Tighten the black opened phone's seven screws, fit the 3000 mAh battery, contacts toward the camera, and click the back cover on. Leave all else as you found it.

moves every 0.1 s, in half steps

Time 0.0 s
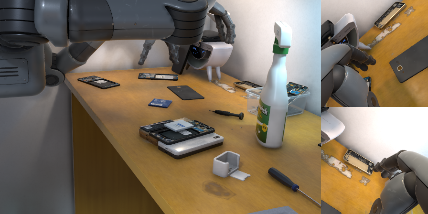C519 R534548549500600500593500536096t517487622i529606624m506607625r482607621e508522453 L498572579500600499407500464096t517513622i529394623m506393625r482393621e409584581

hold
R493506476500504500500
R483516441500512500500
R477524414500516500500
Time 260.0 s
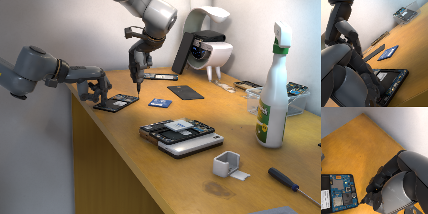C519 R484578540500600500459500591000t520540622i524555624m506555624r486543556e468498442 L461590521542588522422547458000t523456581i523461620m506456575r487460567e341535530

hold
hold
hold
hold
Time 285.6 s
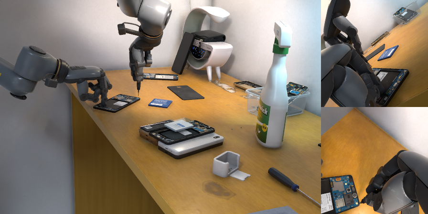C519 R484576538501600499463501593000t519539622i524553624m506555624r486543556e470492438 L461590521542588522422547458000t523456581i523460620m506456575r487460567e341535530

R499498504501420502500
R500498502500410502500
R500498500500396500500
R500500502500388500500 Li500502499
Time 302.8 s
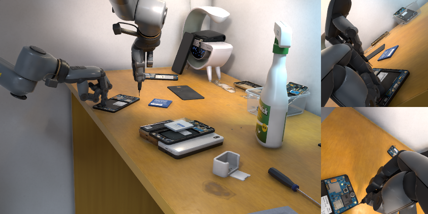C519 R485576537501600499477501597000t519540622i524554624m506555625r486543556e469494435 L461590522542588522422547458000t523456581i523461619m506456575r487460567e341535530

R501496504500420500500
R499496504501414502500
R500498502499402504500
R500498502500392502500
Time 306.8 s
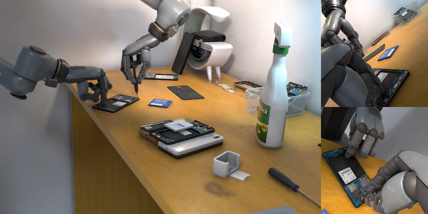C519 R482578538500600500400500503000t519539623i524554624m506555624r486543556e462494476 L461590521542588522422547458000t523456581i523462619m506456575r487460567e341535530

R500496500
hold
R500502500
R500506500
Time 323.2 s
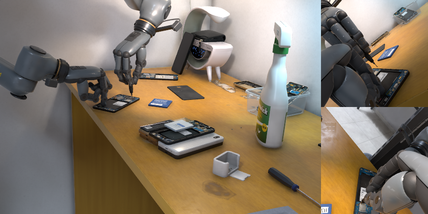C519 R479576528500600500427500431000t520539623i524554624m506555624r486543556e462492476 L461590522542588522422547458000t523456581i523461620m506456575r487460567e341535530

hold
hold
hold
hold
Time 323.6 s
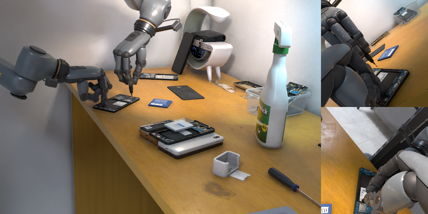C519 R479576528500600500427500431000t520539623i524554624m506555624r486543556e462492476 L461590522542588522422547458000t523456581i523461620m506456575r487460567e341535530

hold
hold
hold
hold
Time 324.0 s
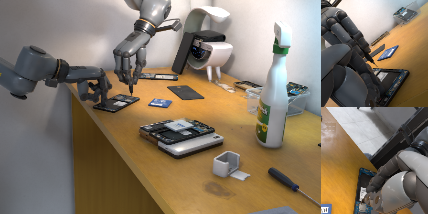C519 R479576528500600500427500431000t520539623i524554624m506555624r486543556e462492476 L461590522542588522422547458000t523456581i523461620m506456575r487460567e341535530

hold
hold
hold
hold
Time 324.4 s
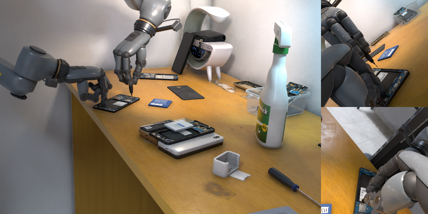C519 R479576528500600500427500431000t520539623i524554624m506555624r486543556e462492476 L461590522542588522422547458000t523456581i523461620m506456575r487460567e341535530

hold
hold
hold
hold
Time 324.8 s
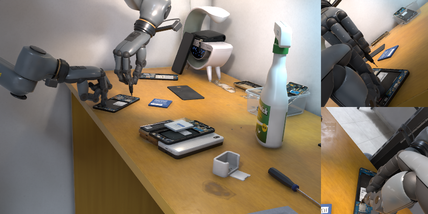C519 R479576528500600500427500431000t520539623i524554624m506555624r486543556e462492476 L461590522542588522422547458000t523456581i523461620m506456575r487460567e341535530

hold
hold
hold
hold
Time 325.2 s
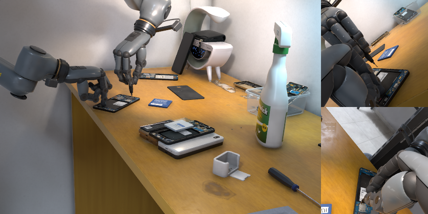C519 R479576528500600500427500431000t520539623i524554624m506555624r486543556e462492476 L461590522542588522422547458000t523456581i523461620m506456575r487460567e341535530

hold
hold
hold
hold
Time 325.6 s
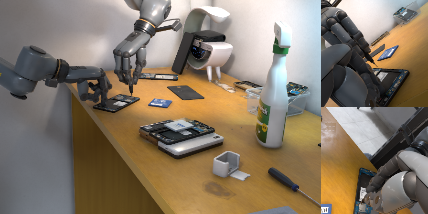C519 R480576528500600500427500431000t520539623i524554624m506555624r486543556e462492476 L461590522542588522422547458000t523456581i523461620m506456575r487460567e341535530

hold
hold
hold
hold
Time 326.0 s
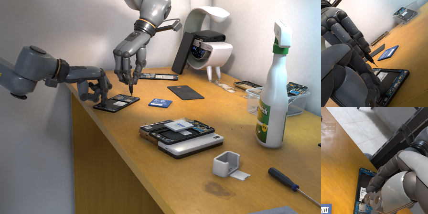C519 R480576528500600500427500431000t520539623i524554624m506555624r486543556e462492476 L461590522542588522422547458000t523456581i523461620m506456575r487460567e341535530

hold
hold
hold
R502504500
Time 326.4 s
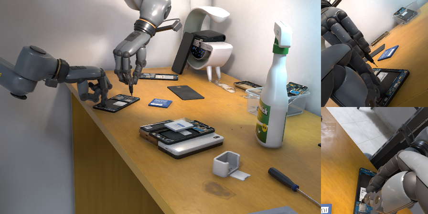C519 R480576528500600500427500431000t520539623i524554624m506555624r486543556e462492476 L461590522542588522422547458000t523456581i523461620m506456575r487460567e341535530

R502506500
R500506500
R498508500
R498508500
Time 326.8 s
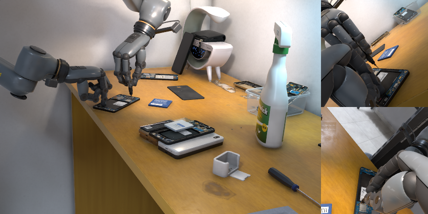C519 R479577528500600500427500431000t520539623i524554624m506555624r486543556e462493476 L461590522542588522422547458000t523456581i523461620m506456575r487460567e341535530

R498508501
hold
hold
Ri499494498m500488494
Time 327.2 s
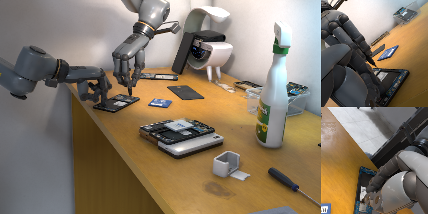C519 R479578528500600500427500431000t521539623i524554624m506555624r486543556e462493477 L461590522542588522422547458000t523456581i523461620m506456575r487460567e341535530

hold
Rt500514494
Rt499516493i499491496m500491495
Rt498515494i499492497m500491496
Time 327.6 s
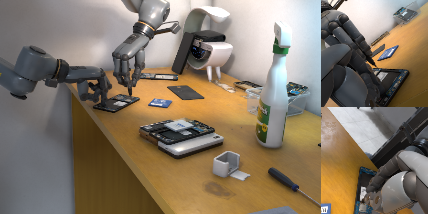C519 R479578528500600500427500431000t521539622i524554624m506555624r486543556e462493477 L461590522542588522422547458000t523456581i523461620m506456575r487460567e341535530

hold
hold
Rt500517493i499491496m500489494 Li500503498
Rt499515494i499492496m500490495
